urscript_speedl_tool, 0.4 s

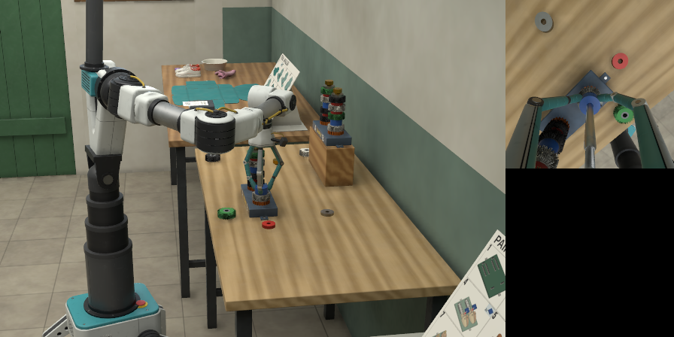R 29 838 2108, 0 100 0, -93 0 -38, 33, tips 0 -23 198, 19 12 199, -20 12 198. Base. Camera 917, 0 34 94, 100 0 0

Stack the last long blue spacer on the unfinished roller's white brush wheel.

speedl(in_tool([0.002, -0.001, -0.007, 0.00, 0.00, 0.00]), a=5)
rq_move(200)
set_thumb([0.000, -0.031, 0.006])
set_index([0.049, 0.021, 0.015])
set_middle([-0.051, 0.028, 0.016])
set_base([0.000, 0.000, 0.000])
